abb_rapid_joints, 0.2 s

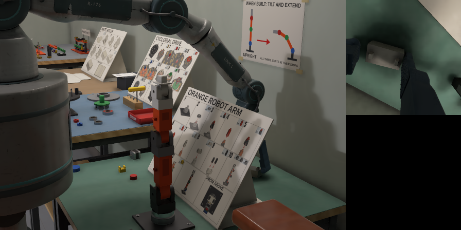R joints -1 89 45 1 45 -23, 733 20 23, 0 1 -100, -40 91 1, 68. Torso joints 319. Base. Camera -67 -1065 567, 43 86 -27, 89 -45 0
MoveAbsJ [-1.4,89.5,45.2,0.7,45.3,-23.0], vmax, fine, tool0;
g_MoveTo 68.1;
Set_torso [319.5];
Set_base [0.0,0.0,0.0];

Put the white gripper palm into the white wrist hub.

MoveAbsJ [-1.3,90.7,43.7,0.7,45.3,-23.1], vmax, fine, tool0;
Set_base [0.1,0.0,0.0];
